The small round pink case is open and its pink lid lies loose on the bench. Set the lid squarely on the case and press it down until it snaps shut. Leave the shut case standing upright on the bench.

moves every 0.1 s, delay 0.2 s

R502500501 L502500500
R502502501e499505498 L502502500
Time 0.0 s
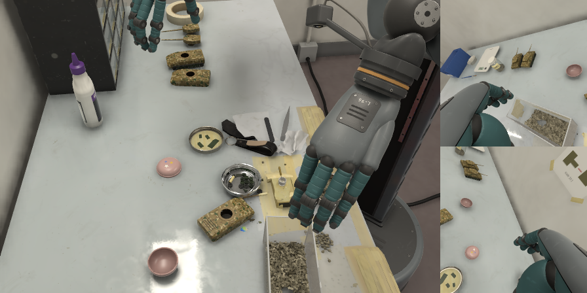C546 R480594419500600500437500423096t515488623i521606624m504606625r487607622l472604602e505577496 L533602338500600500563500578096t515512623i521394624m504394625r487393622l472396602e610581343

R501509500e499512497 L501509500e499509500
R501517500e499519497 L501517500e498517500
R501523500e500523499 L501523500e500523500
R502525501e501522501 L502526501e499526501
R502523501e501520501 L502523501e500522500
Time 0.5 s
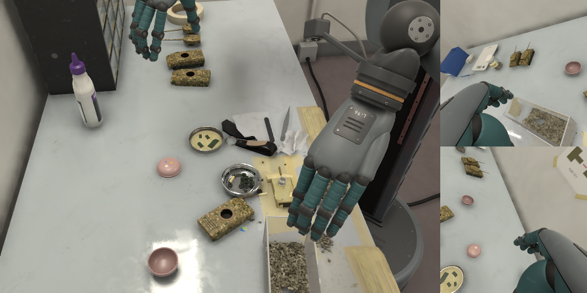C546 R479601419501600500437500423096t515488623i521606624m504606625r487607622l472604602e505584497 L533610338500600500563500577096t515512623i521394624m504394625r487393622l472396602e610587343

R502521501e500521499 L502520501e499520500
R502516501e497525495 L502516500e498519501
R501509500e496521493 L501509500e497513501
R501502500e497509494
Re499502498
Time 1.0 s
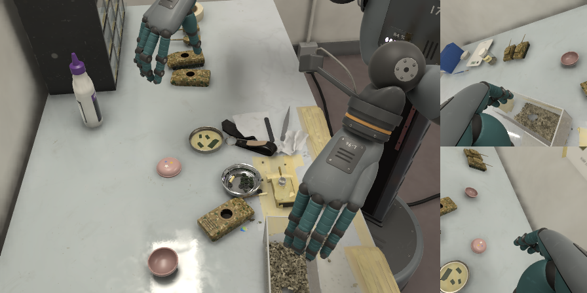C546 R480612419500600500437500423096t515488623i521606624m504606625r487607622l472604602e505595496 L533620338500600500563500578096t515512623i521394624m504394625r487393622l472396602e610598343

hold
hold
hold
hold
Ri501500500r500489501l500498501
Ri502500500m501500500r500458494l502476507
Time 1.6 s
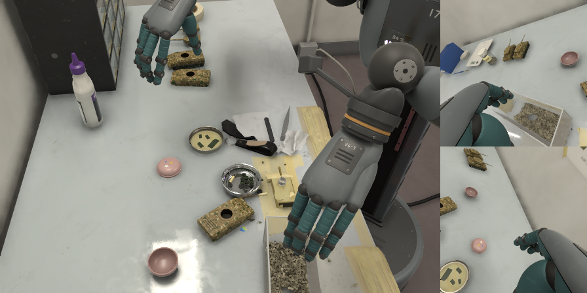C546 R480611419500600500437500423096t515488623i521606624m504606625r487607622l472604602e505595496 L533620338500600500563500578096t515512623i521394624m504394625r487393622l472396602e609598343

Ri502500500m502500500r502437467l506446496
Rm502500500r503449447l507439468
Rr502477457l505461455
Rl501489465
Rr500500496l500500486
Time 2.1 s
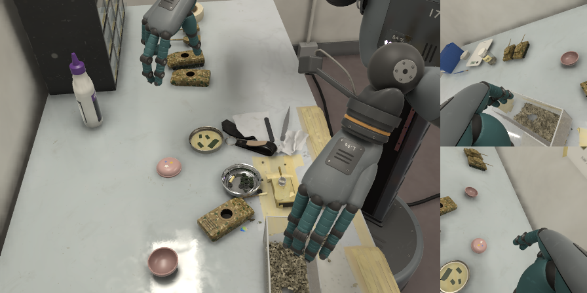C546 R480611419500600500437500423096t515488623i523606624m506606625r490539574l479538577e505595496 L533620338500600500563500578096t515512623i521394624m504394625r487393622l472396602e609598343

Ri501498501r500501495l500501493
R501501498t500506501i500491501m500494500
R500504494t500511501i500486501m500488500
R498508487500501500500t500511501i500489500m500488500
R496513479t500506500i500497500m500495500
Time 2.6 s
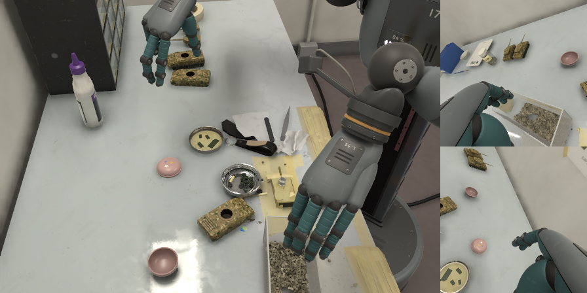C546 R479612418501600500437500423089t515494624i523596626m506600625r490540566l478539559e504596495 L533620338500600500563500578096t515512623i521394624m504394625r487393622l472396602e609598343

R495519474500502501500t500505500i500499500m500495500
R495524471500502501500t500507501i500497500m500497500r500500499
R495527471500502501500t501520500i500489500m500490499r500500497l501501498
R495529473500502501500t500504500i500499500m500498500r501500500l501500500
R495530477499502500500t500495499i500503500m500501500r500500501
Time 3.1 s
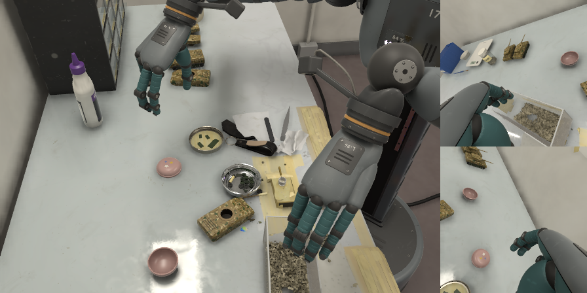C546 R476624403500600501434501425066t515508625i523588626m506590625r490540565l478539559e500605481 L533620338500600500563500578096t515512623i521394624m504394625r487393622l472396602e609598343

R496528481499502500500
R498525485
R499521490500501501500t500498500
R500515494
R501510497500501500500
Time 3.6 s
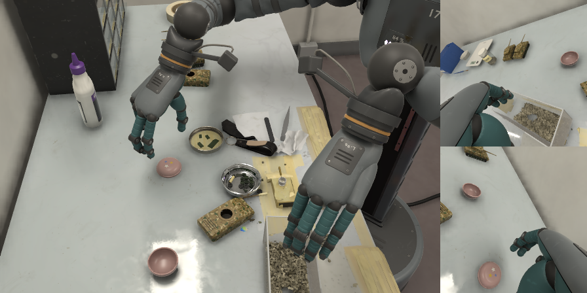C546 R473639393500600500432500427072t515503624i523591626m506591625r490540566l479539559e501612474 L533620338500600500563500578096t515512623i521394624m504394625r487393622l472396602e609598343

R501505499
hold
R501499500
hold
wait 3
R502498500
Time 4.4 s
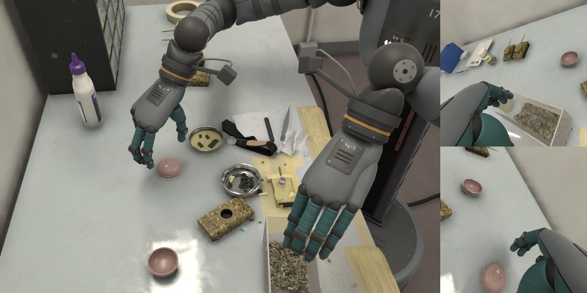C546 R473642392500600500431500427073t515503624i523591626m506591625r490540566l479539559e501614474 L533620338500600500563500578096t515512623i521394624m504394625r487393622l472396602e609598343

hold
hold
R502500501t500501500m500499500
R503505500t500506500i500496500m500495500
R504510500
R504515500t500505500i500496500m500495500
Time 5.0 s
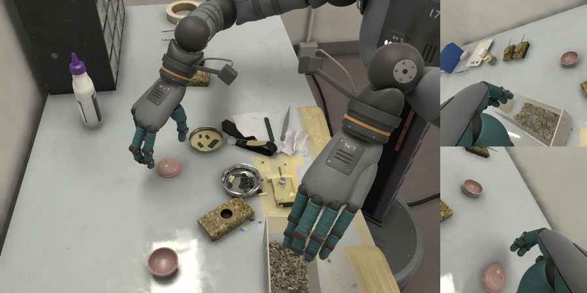C546 R473642392500600500431500427070t515504624i523590626m506589625r490540566l479539559e501614474 L533620338500600500563500578096t515512623i521394624m504394625r487393622l472396602e609598343

R503518500t500503500i500496500m500497500
R502516500t500506500i500498500m500497500
R502513500t501518499i500492500m500492499r500500498l500501498
R501508501t500503500i500499500m500498500r500500499l500501500
R501505501t500495500m500502500r500500501l500500501
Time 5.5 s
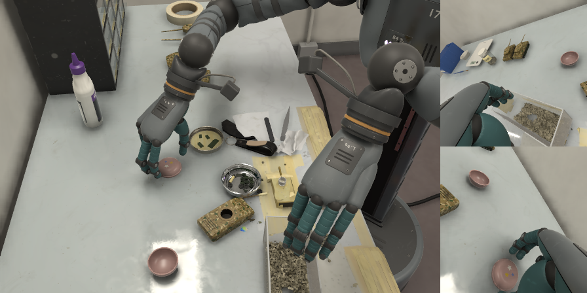C546 R474651392500600500431500427052t515515624i523583626m506582625r490540566l479539559e503616475 L533620338500600500563500578096t515512623i521394624m504394625r487393622l472396602e609598343

Rr500500501
hold
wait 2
R502500500t500506500i500495500m500495500
R502502500
Rt500506500m500495500e502506498
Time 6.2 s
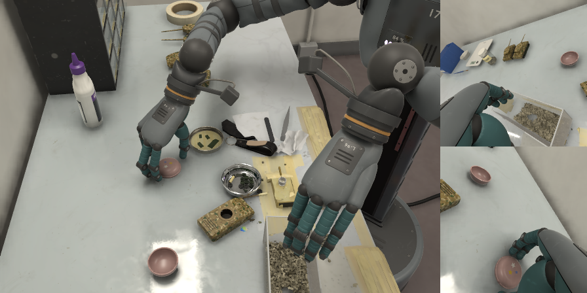C546 R474653392500600500431500427058t515510624i523583626m506584625r490540566l479539560e503617475 L533620338500600500563500578096t515512623i521394624m504394625r487393622l472396602e609598343

Rt500504500i500495500m500495500
Rt500504500i500495500
Rt500504500i500495500m500496500
Rt500504500i500494500m500495500
Rt500499500i500494500m500501500
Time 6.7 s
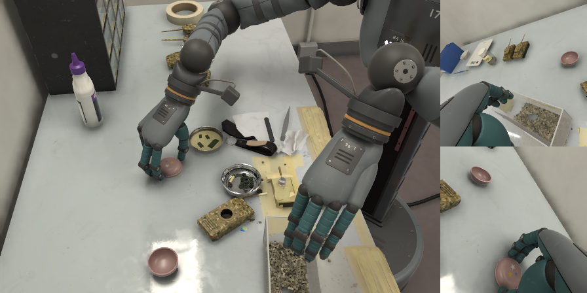C546 R474653392500600500431500427045t515516624i524577626m506576625r490540566l479539560e503618475 L533620338500600500563500578096t515512623i521394624m504394625r487393622l472396602e609598343

Ri500494500
Rt500502500i500498500m500499500
Rt500508499i500497499m500496499r500500499l500500499
Rt501513498i499495499m500493499r500500497l501500497
Rt501514498i499494499
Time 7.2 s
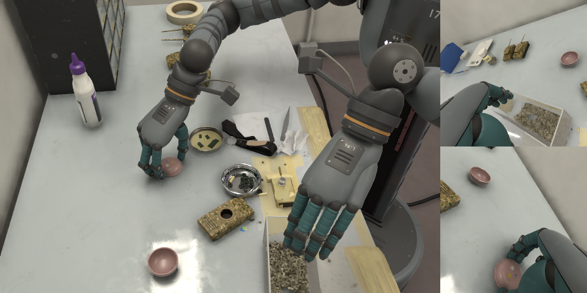C546 R474653392500600500431500427043t515516625i524574626m506574625r490540566l479539560e503618475 L533620338500600500563500578096t515512623i521394624m504394625r487393622l472396602e609598343

Ri499493499m500494499r500500497l501501497
Rr500500497l501500497
R501501501l500500498
R501497500r500500497l500500498
R501491499
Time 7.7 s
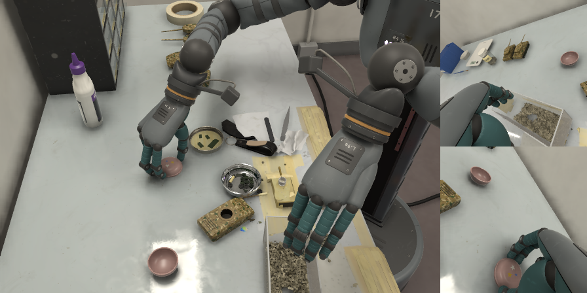C546 R474653392500600500431500427041t515518624i524573626m506574625r490540561l479539555e503618475 L533620338500600500563500578096t515512623i521394624m504394625r487393622l472396602e609598343

R502481494r500501497l500501498
R503474487
R503473474
R503474463r500501498l500501498
R503479454
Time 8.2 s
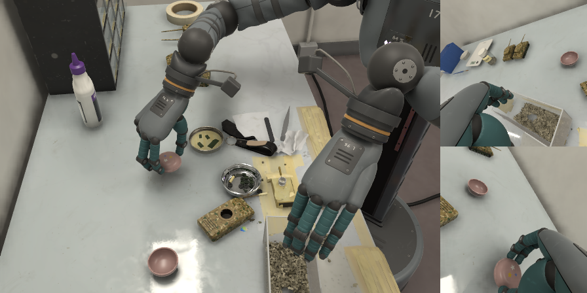C546 R475643386500600500431500427041t515518624i524573626m506574625r490541558l479540553e501616467 L533620338500600500563500578096t515512623i521394624m504394625r487393622l472396602e609598343

R503485450
R504491448r499501499l500501500
R504495448
R504499450e515481452
R503503454e517479458
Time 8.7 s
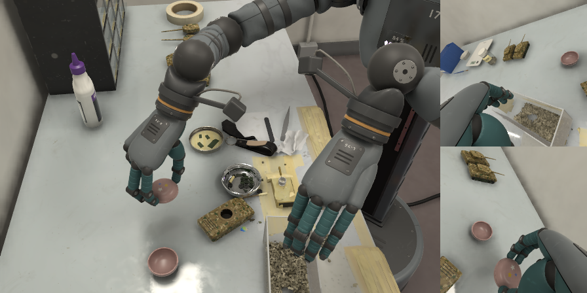C546 R476636358501600501431501427041t515518624i524573626m506574625r490542556l478542551e504610438 L533620338500600500563500578096t515512623i521394624m504394625r487393622l472396602e609598343

R502504462e518480465
R502505471
R502504481
R501504489
R500502496
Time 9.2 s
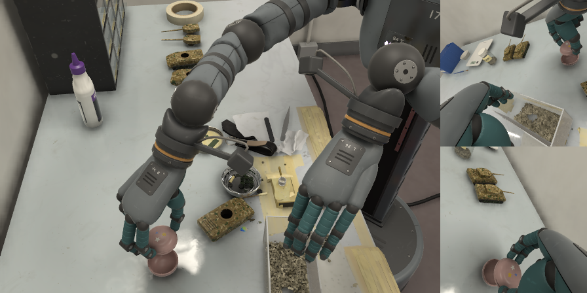C546 R477638338500600501431501427041t515518624i524573626m506574625r490542556l478542551e513600420 L533620338500600500563500578096t515512623i521394624m504394625r487393622l472396602e609598343

R501501500
hold
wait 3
R501500503
hold
R502500503
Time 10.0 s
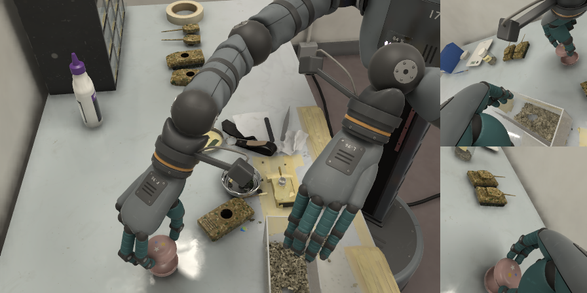C546 R476638337500600500431500427041t515518624i524573626m506574625r490542556l478542551e514600418 L533620338500600500563500578096t515512623i521394624m504394625r487393622l472396602e609598343

hold
hold
hold
R502504502
R502510502e500499499
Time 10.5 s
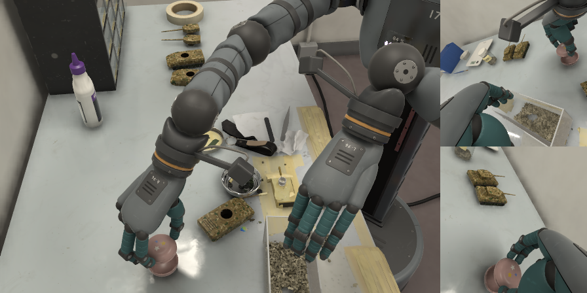C546 R476639337500600500431500427041t515518624i524573626m506574625r490542556l478542551e514600419 L533620338500600500563500578096t515512623i521394624m504394625r487393622l472396602e609598343

R501513502
R500512502
R502513502
R502510502
R502506502
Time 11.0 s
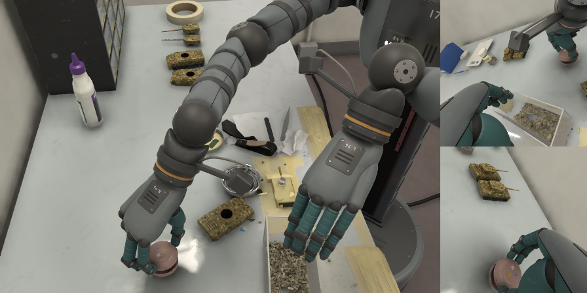C546 R476645337500600500431500427041t515518624i524573626m506574625r490542556l478542551e514602420 L533620338500600500563500578096t515512623i521394624m504394625r487393622l472396602e609598343

R501503502
hold
hold
R502500501
R502503501
R501506502
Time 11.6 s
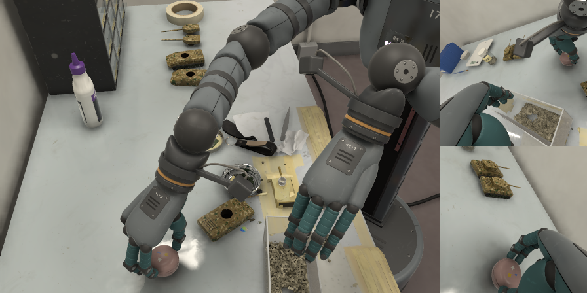C546 R477647337500600500431500427041t515518624i524573626m506574625r490542556l478542551e514603420 L533620338500600500563500578096t515512623i521394624m504394625r487393622l472396602e609598343

R501508502
R501510502
R501512502
R501513503
R502514503
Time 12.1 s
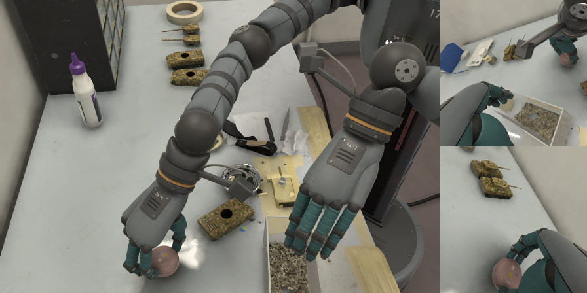C546 R476648337500600499431499427041t515517624i524572625m506573625r490542556l478542551e514603419 L533620338500600500563500578096t515512623i521394624m504394625r487393622l472396602e609598343

hold
R501514503
R501514503
hold
hold
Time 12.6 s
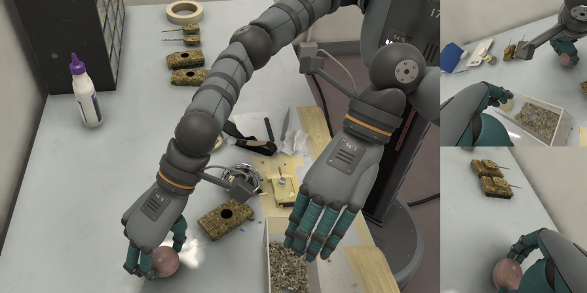C546 R476649337499600499432499427042t515516624i524572625m506573625r490542556l478542551e515603419 L533620338500600500563500578096t515512623i521394624m504394625r487393622l472396602e609598343

R501500502501500500500t501507500i500497500m500497500
R501500503t500501500i500499500m500499500
Rt500499500i500501500m500501500
R502500504t500499500i500502500m500502500
R502495503t500498500i500503500m500503500
R502488503t500497500i500503500m500503500
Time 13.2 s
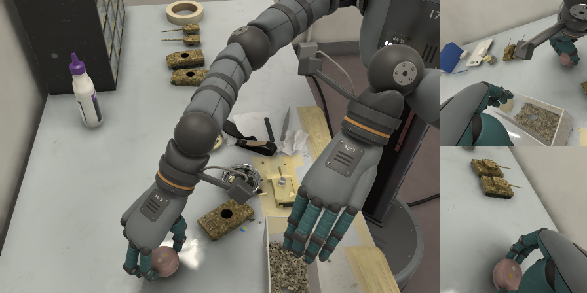C546 R476648337500600500432500427045t515514624i524573626m506574625r490542556l478542551e514603420 L533620337500600500563500578096t515512623i521394624m504394625r487393622l472396602e609598343

R503477503t500493500i500511500m500509500r500500503l501498502
R505468505t500488500i500515500m500514500r500499504l500499503
R509460509t500485500i500518500m500517500r500498507l501498505
R511458513t500490499l500499504
R511467512t500496499r500500504
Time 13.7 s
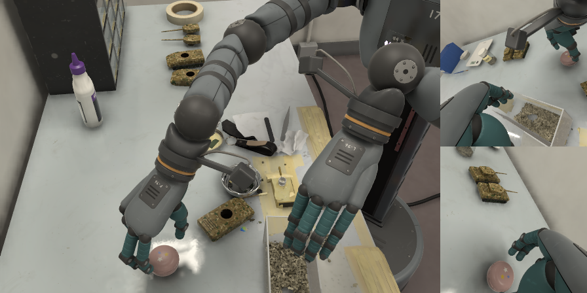C546 R478637338499600500432500427068t515504625i524588626m506587625r490541559l478541553e511598422 L533620338500600500563500577096t515512623i521394624m504394625r487393622l472396602e609598343

R510480509r500500502l500500502
R506491506r500500502
Rr500500502l501500502
Rt500500501
hold
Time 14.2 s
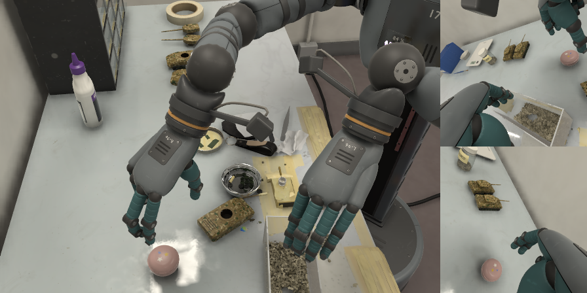C546 R482625343499600500431500427083t515497624i524596626m506595625r490540565l478540559e508595426 L533620338500600500563500578096t515512623i521394624m504394625r487393622l472396602e609598343

hold
hold
R501500500
hold
hold
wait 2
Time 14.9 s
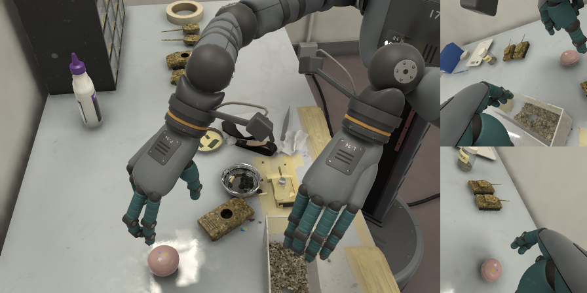C546 R482625343500600500432500427083t515497625i524596626m506595625r490541566l479540559e508595425 L533620338500600500563500578096t515512623i521394624m504394625r487393622l472396602e609598343

hold
hold
hold
hold
hold
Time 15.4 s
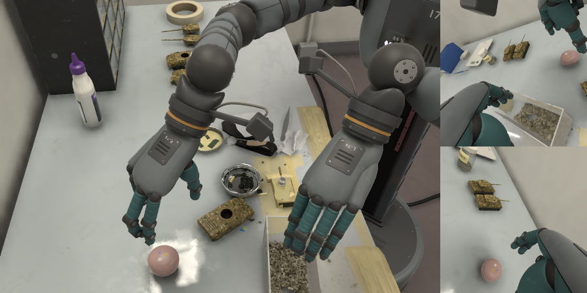C546 R482625343500600500432500427083t515497625i524596626m506595625r490541566l479540559e508595425 L533620338500600500563500578096t515512623i521394624m504394625r487393622l472396602e609598343

hold
hold
hold
hold
hold
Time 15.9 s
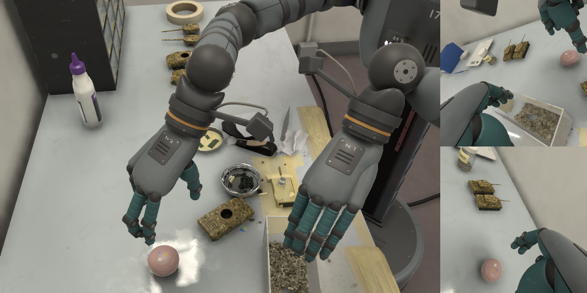C546 R482625343500600500432500427083t515497625i524596626m506595625r490541566l479540559e508595425 L533620338500600500563500578096t515512623i521394624m504394625r487393622l472396602e609598343

done
